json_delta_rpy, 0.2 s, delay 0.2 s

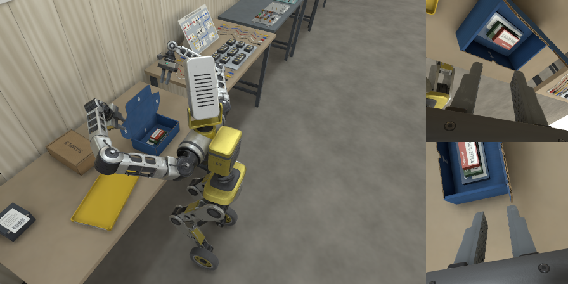R 455 -325 261, 2 56 -83, 100 -3 0, 24. L 437 96 274, -11 -53 -84, 45 -78 44, 34. Base. Camera -345 850 1199, 26 -65 -72, -92 -40 3

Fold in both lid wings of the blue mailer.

{"right": {"position": {"x": 9.7, "y": 2.1, "z": 1.0}}, "left": {"position": {"x": 12.1, "y": -3.9, "z": 1.2}, "rotation": {"roll": -2.6, "pitch": 11.7, "yaw": 14.1}}}
